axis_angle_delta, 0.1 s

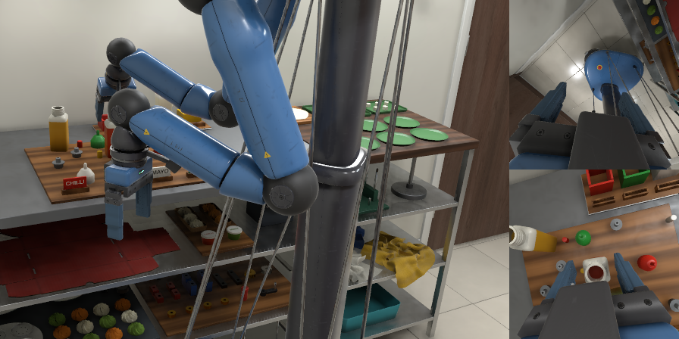R 579 -306 128, 33 -33 -88, -70 -71 0, 69. L 222 216 114, 0 0 -100, 0 -100 0, 94. Base. Camera -330 1157 673, 29 -88 -38, -94 -34 7

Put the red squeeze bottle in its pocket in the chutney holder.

right position: 0.0 0.0 -3.3; rotation: -0.89 -0.16 0.42 0.2
left position: 0.0 0.0 0.0
base: 0.0 0.0 0.0
